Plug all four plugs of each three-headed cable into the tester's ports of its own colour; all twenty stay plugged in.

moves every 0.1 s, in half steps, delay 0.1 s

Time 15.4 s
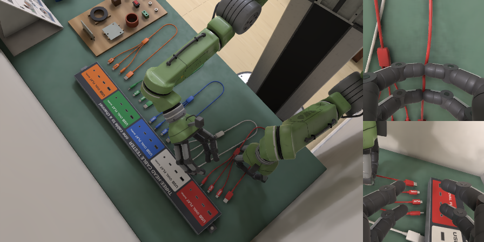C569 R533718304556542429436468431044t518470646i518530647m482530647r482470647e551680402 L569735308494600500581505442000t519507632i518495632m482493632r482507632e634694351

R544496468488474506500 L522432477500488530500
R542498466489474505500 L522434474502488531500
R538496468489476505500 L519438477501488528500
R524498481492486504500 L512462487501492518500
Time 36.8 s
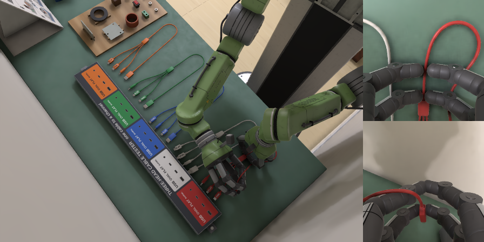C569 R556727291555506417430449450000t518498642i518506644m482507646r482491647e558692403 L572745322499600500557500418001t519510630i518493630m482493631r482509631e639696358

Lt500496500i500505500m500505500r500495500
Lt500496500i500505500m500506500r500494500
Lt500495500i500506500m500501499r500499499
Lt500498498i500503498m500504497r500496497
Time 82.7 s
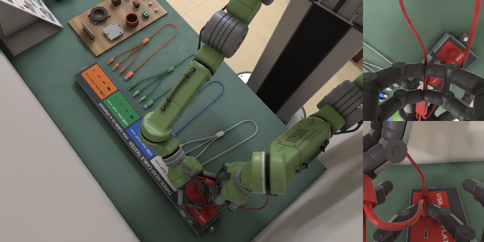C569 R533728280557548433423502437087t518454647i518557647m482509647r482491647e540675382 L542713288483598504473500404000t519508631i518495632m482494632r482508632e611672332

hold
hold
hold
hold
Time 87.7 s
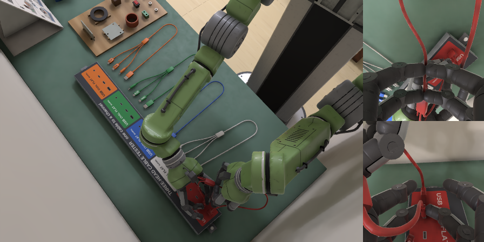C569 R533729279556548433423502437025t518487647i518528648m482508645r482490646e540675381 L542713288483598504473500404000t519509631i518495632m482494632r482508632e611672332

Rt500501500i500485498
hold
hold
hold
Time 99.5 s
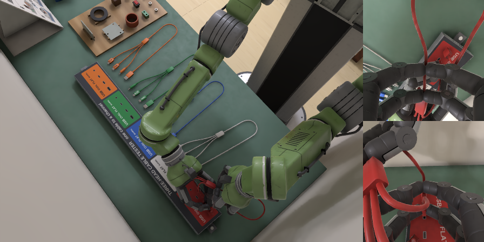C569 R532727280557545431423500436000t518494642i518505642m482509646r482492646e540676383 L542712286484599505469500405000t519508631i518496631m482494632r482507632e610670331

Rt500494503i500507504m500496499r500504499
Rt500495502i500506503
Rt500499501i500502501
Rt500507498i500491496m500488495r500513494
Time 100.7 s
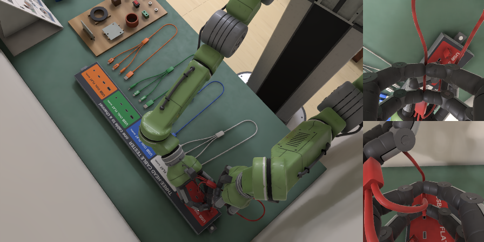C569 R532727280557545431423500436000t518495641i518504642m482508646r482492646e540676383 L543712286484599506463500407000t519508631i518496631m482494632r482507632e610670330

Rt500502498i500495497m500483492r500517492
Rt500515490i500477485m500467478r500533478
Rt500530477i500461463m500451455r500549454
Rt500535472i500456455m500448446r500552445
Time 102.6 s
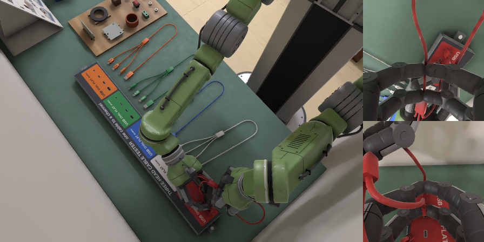C569 R532727280557545431423500436000t518497642i518505643m482508645r482493645e540676383 L543712286484599507460500408000t519508631i518496631m482494632r482507632e610670330

R505500494520490517500
R503498492515494513500
hold
R503500502502500501500
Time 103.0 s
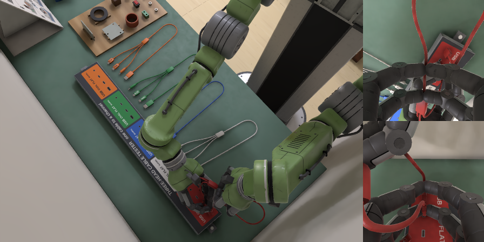C569 R533728279556555438426500433000t518497642i518505643m482508645r482493645e540673380 L543712285484599507460500408000t519508631i518496631m482494632r482507632e610670330

hold
hold
hold
Rt500531477i500455460m500452457r500548456
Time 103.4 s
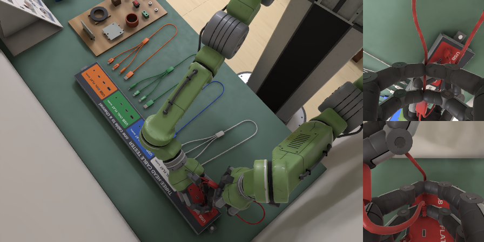C569 R533728279556555438426500433000t518497642i518505643m482508645r482493645e540673380 L543712286484599507460500408000t519508631i518496631m482494632r482507632e610670330

Rt500526482i500460469m500457466r500543465
Rt500520486i500467477m500463474r500537473
Rt500515491i500475485m500470482r500530482
Rt500508495i500483491m500478489r500522488
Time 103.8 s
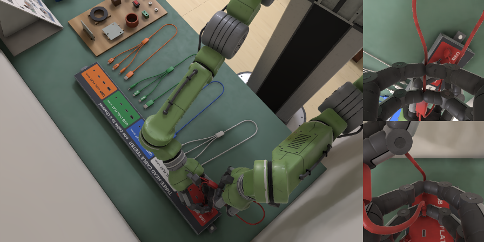C569 R533728279556555438426500433000t518496643i518505643m482509645r482492646e540673380 L543712286484599507460500408000t519508631i518496631m482494632r482507632e610670330

Rt500502498i500493497m500487494r500513494
Rt500495501i500503502m500496499r500504499
Ri500504502m500496499
Rt500497501
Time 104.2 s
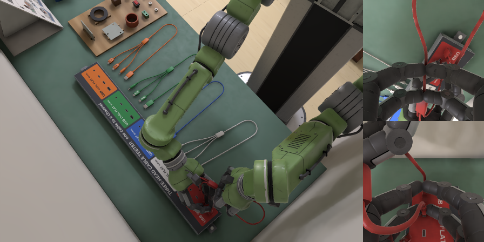C569 R533728279556555438426500433000t518491644i518507645m482510646r482491647e540673380 L543712286484599507460500408000t519508631i518496631m482494632r482507632e610670330

Rt500500501i500501501
Rt500512495i500483491m500479489r500521489
Rt500529482i500462471m500458469r500542468
Rt500538468i500452448m500447445r500553444
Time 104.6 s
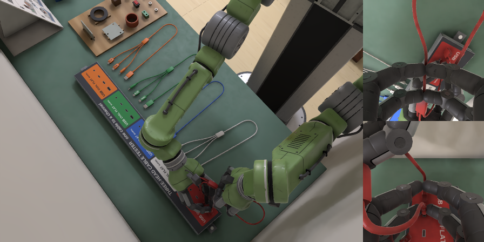C569 R533728279556555438426500433000t518494643i518504643m482509646r482492646e540673380 L543712286484599507460500408000t519508631i518496631m482494632r482507632e610670330

Rt500532474i500457458m500451454r500550453
Rt500526480i500463468m500456464r500545463
Rt500520485i500469476m500462472r500539471
Rt500514490i500476483m500469480r500533479
Rt500508495i500485491m500476488r500525487
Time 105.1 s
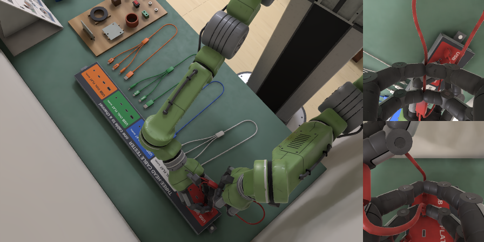C569 R533728279556555438426500433000t518495642i518504643m482508645r482492646e540673380 L543712286484599507460500408000t519508631i518496631m482494632r482507632e610670330

Rt500502498i500495497m500485493r500516492
Rt500495501i500505502m500495498r500506497
Rt500494502i500507503m500496499r500504498
Ri500506503
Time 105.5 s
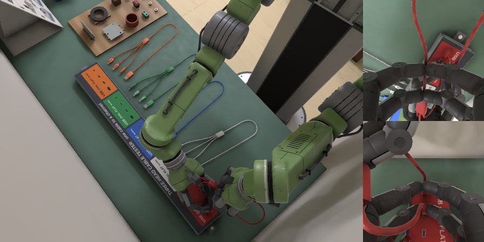C569 R533728279556555438426500433001t518490643i518508644m482510646r482491646e540673380 L543712286484599507460500408000t519508631i518496631m482494632r482507632e610670330

Rt500513494i500482490m500475486r500526486
Rt500531480i500459467m500456465r500545465
Rt500538469i500452449m500448445r500553444
Rt500531476i500459461m500451454r500550453
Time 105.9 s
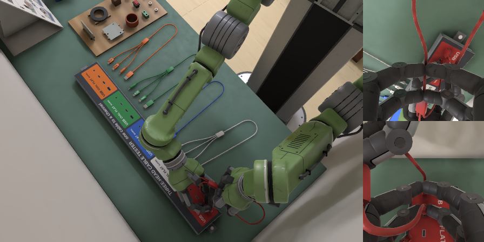C569 R533728279556555438426500433000t518495641i518504642m482508645r482492645e540673380 L543712286484599507460500408000t519508631i518496631m482494632r482507632e610670330

Rt500524482i500465470m500456464r500545463
Rt500518487i500471478m500462473r500539472
Rt500512492i500478486m500468481r500532480
Rt500506496i500487493m500476488r500524487
Rt500500499i500496498m500485493r500516493
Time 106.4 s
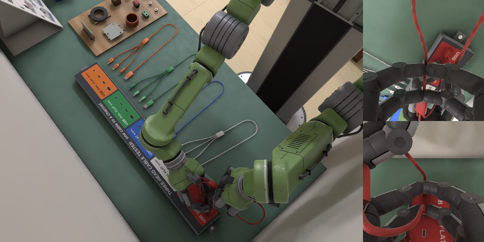C569 R533728279556555438426500433000t518494641i518504642m482509646r482492646e540673380 L543712286484599507460500408000t519508631i518496631m482494632r482507632e610670330

Rt500494502i500505503m500494498r500506498
Rt500494503i500507504m500496499r500504499
hold
Rt500513494i500482489m500475486r500526485
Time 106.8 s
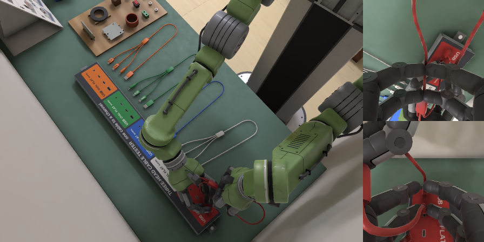C569 R533728279556555438426500433006t518488644i518510646m482510647r482491647e540673380 L543712286484599507460500408000t519508631i518496631m482494632r482507632e610670330

Rt500531479i500459466m500455464r500545463
Rt500539469i500452449m500447445r500553444
Rt500531476i500460461m500450453r500550452 L502498497500506500500t500486490i500520485m500521484r500480485
R500496503t500525482i500465470m500455463r500545462 L503496485500516500500t500487491i500519486m500520485r500481486
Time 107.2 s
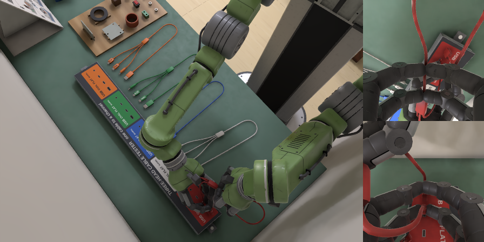C569 R533728279556555438426500433000t518495641i518504641m482508645r482492645e540673380 L543712285484599507458500409000t519508631i518496631m482494632r482507632e610669330

R500494503t500519487i500471478m500461472r500540471 L504494478500520500500i500518486m500520486
Rt500518489i500472481m500463475r500538474 L502496484499514502500i500518487m500519486r500482487
Rt500527481i500462467m500454460r500547459 Lt500488491
Ri500461467m500454461r500546460 L503498502t500488492m500519487
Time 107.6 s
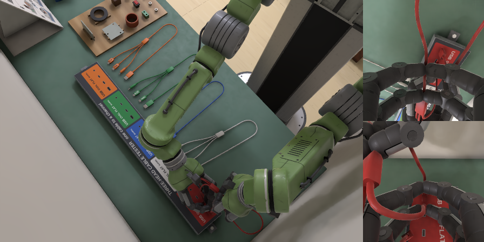C569 R533727279556555438426500433000t518495641i518504642m482508645r482492646e540673380 L544712282485598508450500413000t519508631i518496631m482494632r482507632e609668327

Rt500528482i500461468m500455462r500546461 Li500517488
Ri500461469m500455463 Lr500483488
Rr500545462 Lm500518487
Rt500528482i500459468
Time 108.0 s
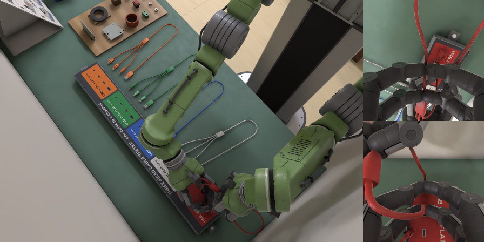C569 R533727279556555438426500433000t518497642i518505643m482508645r482492646e540673380 L544711282485598508450499413000t519508631i518496631m482494632r482507632e609668328

Ri500459467m500456463
hold
Ri500458466m500456464 L502498501
Rt500528481
R500498503r500545463
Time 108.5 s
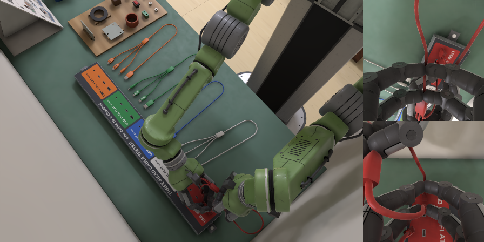C569 R533727279556555438426500433000t518497643i518506644m482508645r482492646e540673380 L544711282485598508450499413000t519508631i518496631m482494632r482507632e609668327

R499500504
R498502506
R501504506
R500504503t500528480
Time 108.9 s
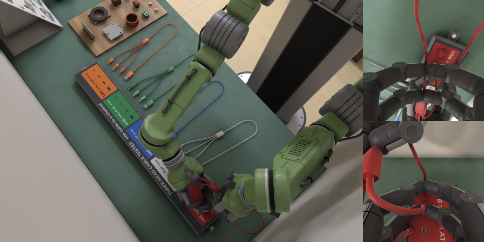C569 R532728280556555438426500433000t518497643i518506644m482508645r482492646e540673380 L544711282485598508450499413000t519508631i518496631m482494632r482507632e609668327

R502502501
R502502501
hold
hold
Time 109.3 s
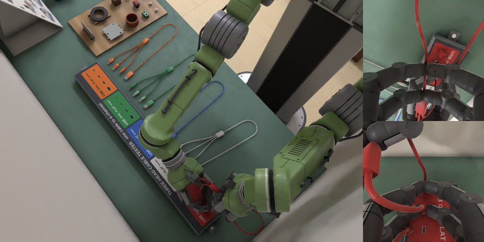C569 R532729280556555438426500433000t518497643i518506644m482508645r482492646e540673380 L544711282485598508450499413000t519508631i518496631m482494632r482507632e609668327

hold
hold
hold
hold
R503500500
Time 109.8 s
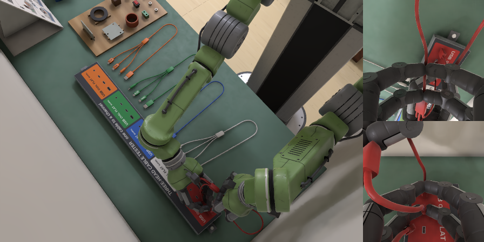C569 R532729280556555438426500433000t518497643i518506644m482508645r482492646e540673380 L544711282485598508450499413000t519508631i518496631m482494632r482507632e609668327

R504500498
R507500498
hold
R504502498
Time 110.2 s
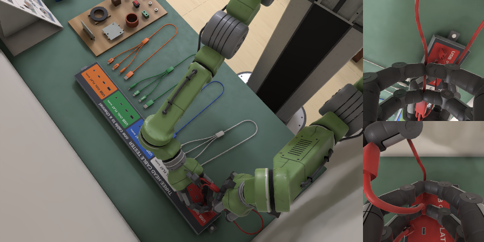C569 R533729280556555438426500433000t518497643i518506644m482508645r482492646e540673380 L544711282485598508450499413000t519508631i518496631m482494632r482507632e609668327

R504502498
hold
R504502501
hold
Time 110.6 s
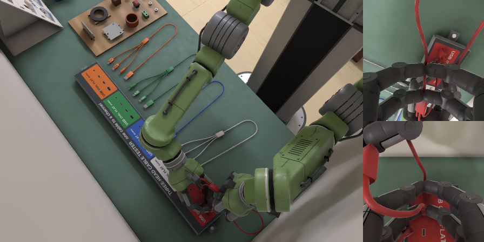C569 R533729279556555438426500433000t518497643i518506644m482508645r482492646e540673380 L544711282485599508450499413000t519508631i518496631m482494632r482507632e609668327

hold
hold
hold
hold
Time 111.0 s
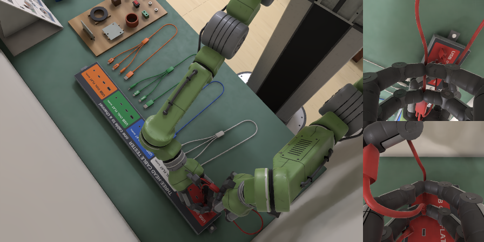C569 R533729279556555438426500433000t518497643i518506644m482508645r482492646e540673380 L544711282485599508450499413000t519508631i518496631m482494632r482507632e609668327

hold
hold
hold
hold
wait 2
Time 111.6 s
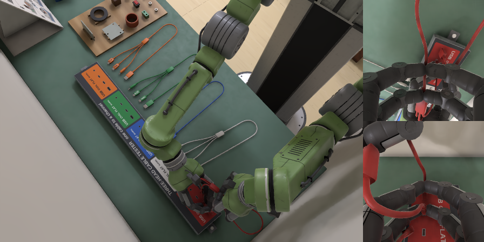C569 R533729279556555438426500433000t518497643i518506644m482508645r482492646e540673380 L544711282485599508450499413000t519508631i518496631m482494632r482507632e609668327

hold
R503500500503500502500
R503498500506500505500
R504498498508500506500
R503498500507500508500
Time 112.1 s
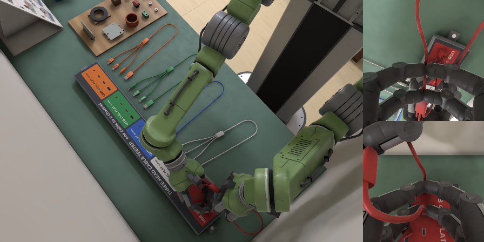C569 R533729279554559440426500433000t518497643i518506644m482508645r482492646e541672379 L544711282485598508450499413000t519508631i518496631m482494632r482507632e609668327

hold
R503502502502500501500
hold
R503504502
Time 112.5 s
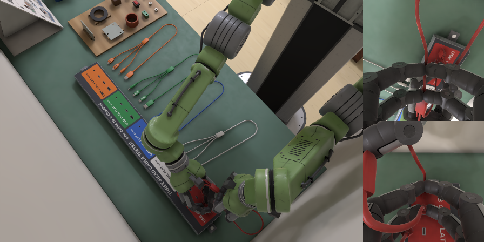C569 R533729279553561441426500433000t518497643i518506644m482508645r482492646e541672379 L544711282485598508450499413000t519508631i518496631m482494632r482507632e609668327

hold
hold
hold
Rt500525483i500461470m500459468r500542467
Rt500519487i500468478m500465476r500536475
